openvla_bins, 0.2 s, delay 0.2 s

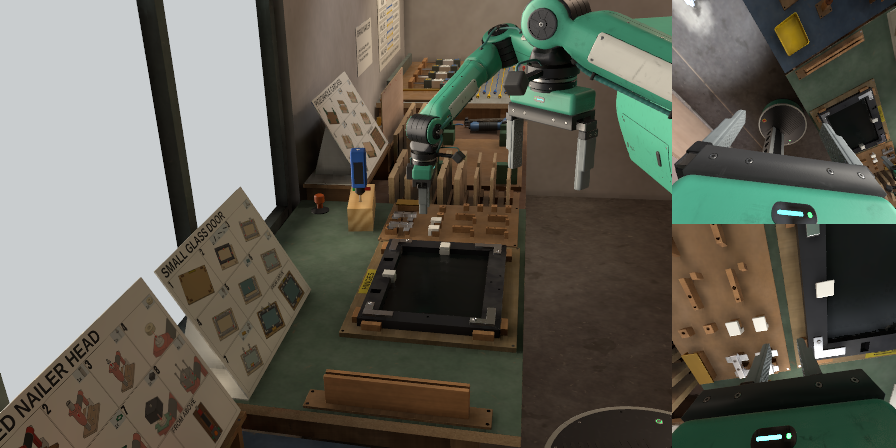R 232 -48 1851, 5 91 40, -24 40 -88, 38. L 301 -78 1005, 7 91 41, -56 -31 77, 110. Base. Camera 821, -6 -91 -41

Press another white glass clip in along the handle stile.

140 122 150 128 128 128 88 128 128 128 128 128 128 255 128 128 128
